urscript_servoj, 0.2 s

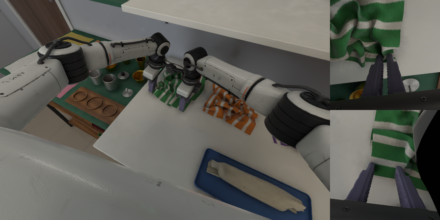R joints 74 -10 -89 41 -104 77 -25, 551 61 805, 5 4 -100, 97 -22 4, 42. L joints 75 22 -89 54 70 -83 -64, 599 245 806, 4 21 -98, -99 16 0, 8. Torso joints 376. Base. Head 18 55. Camera 138 22 1334, 55 18 -82, 31 -95 0
servoj([1.2902, -0.1695, -1.5549, 0.7186, -1.8173, 1.3419, -0.4415]) # right
rq_move(172) # right
servoj([1.3060, 0.3771, -1.5545, 0.9479, 1.2220, -1.4515, -1.1106]) # left
rq_move(238) # left
set_torso([0.376])
set_base([0.000, 0.000, 0.0000])
set_head([0.3158, 0.9583])

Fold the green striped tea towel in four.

servoj([1.2867, -0.1905, -1.5531, 0.6726, -1.8112, 1.3421, -0.4669]) # right
servoj([1.2992, 0.3722, -1.5576, 0.9359, 1.2201, -1.4441, -1.1149]) # left
rq_move(242) # left
set_base([0.000, 0.000, 0.0001])
set_head([0.3147, 0.9586])
